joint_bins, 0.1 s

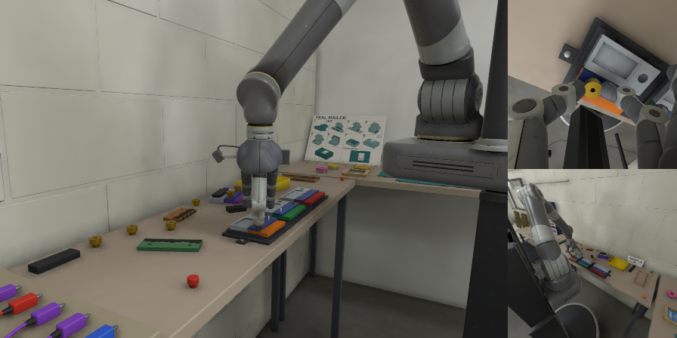R joints -86 37 -37 116 19 44 70, 344 386 852, 4 -4 -100, 63 -77 5, 16, tips 0 -20 175, 30 99 174, 0 19 177, -30 98 175. Torso joints 738. Base. Camera -129 963 1085, 64 -75 -17, -76 -65 1

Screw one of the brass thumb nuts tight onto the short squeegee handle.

126 130 125 127 129 131 137 2 128 128 128 128 127 128 128 128 128 128 128 128 128 128 128 128
